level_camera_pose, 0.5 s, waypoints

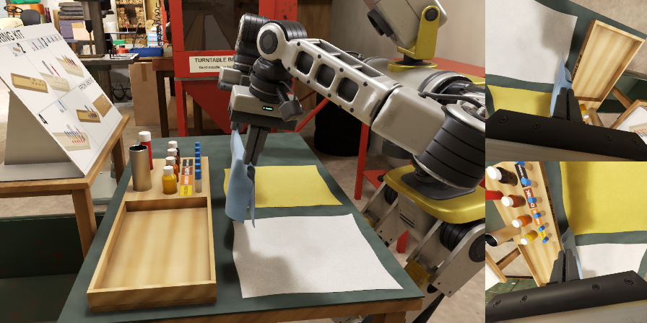R -15 256 858, -19 97 -12, 97 21 15, 2. L 12 256 656, -23 96 14, -97 -21 -14, 2. Base. Camera 453, 0 37 93, 100 1 0
R496564464481597488597521515002 L503564414477596514403479486002 B500500500

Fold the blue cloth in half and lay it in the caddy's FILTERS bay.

R490564446469594487594533511000 L496564395466593513406467489004
